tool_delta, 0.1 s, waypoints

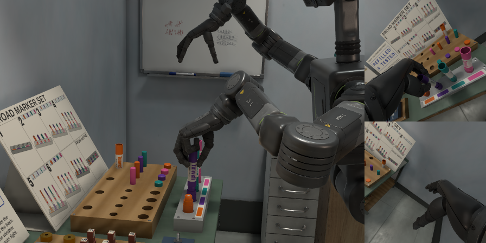R 57 188 1592, 0 100 0, -100 0 8, 96, tips 15 -12 123, 21 106 124, 4 106 125, -13 107 122, -28 104 102. L 39 387 1129, -4 100 1, 99 4 -14, 13, tips 16 -34 123, 24 -62 125, 5 -61 124, -11 -42 56, -22 -42 51. Base. Camera 481, 1 24 97, 100 -3 0

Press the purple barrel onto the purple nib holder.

R499500500 L500501509500500500488t501476491i498515495m500511495r500500500l500500500 B500500500
